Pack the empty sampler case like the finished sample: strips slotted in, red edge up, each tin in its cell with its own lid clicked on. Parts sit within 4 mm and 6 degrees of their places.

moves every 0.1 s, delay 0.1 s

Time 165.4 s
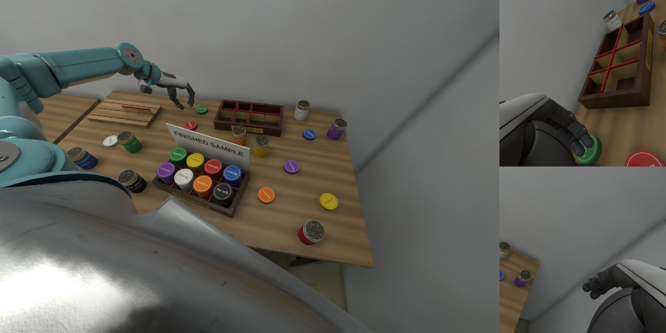C557 R581514298500600500552500586096t515488623i521606624m504606625e613507237 L434607395503600502424503435020t515471625i521436625m504436626e393540315 E531557

L454501506500481501500
L454501505500482501500
L454501505499482501500
L454502505499481501500
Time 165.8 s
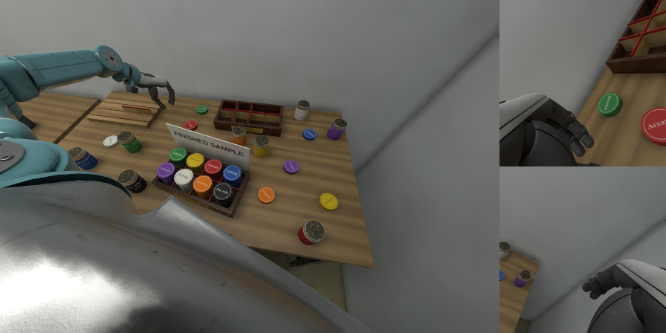C557 R581514298500600500552500586096t515488623i521606624m504606625e613507237 L415607397501600501444502417020t515471625i521436625m504436626e389539310 E531557

L455502506500481501500
L456502505500482501500
L459501505499483501500
L467501504499486500500
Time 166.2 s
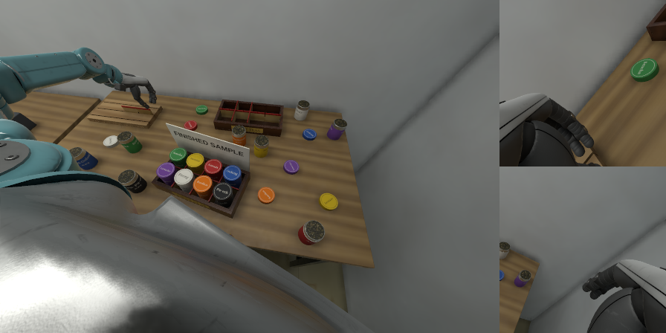C557 R581514298500600500552500586096t515488623i521606624m504606625e613507237 L396608399500600501469501405020t515471625i521436625m504436626e388538308 E531557

L477501503500490500500
L488500501
hold
L499500500500500501500
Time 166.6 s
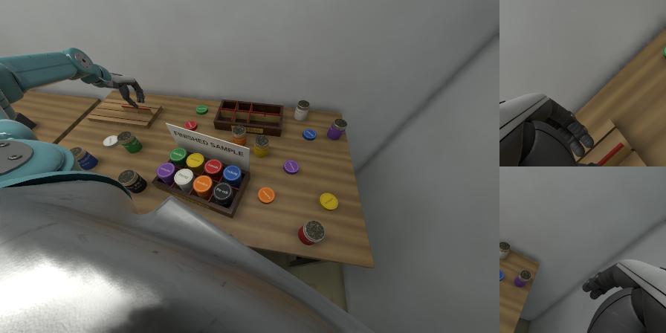C557 R581514298500600500552500586096t515488623i521606624m504606625e613507237 L386608400501600500483500401020t515471625i521436625m504436626e388539309 E531557

hold
hold
L501504501
L501507501
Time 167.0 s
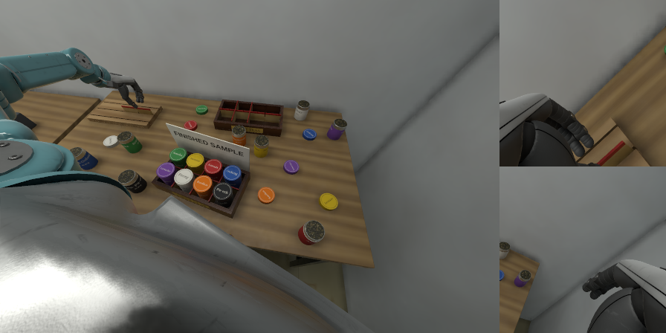C557 R581514298500600500552500585096t515488623i521606624m504606625e613507237 L385608400500600500483500401020t515471625i521436625m504436626e388539309 E531557

L500509500
L500509500
L500509500
L500509500
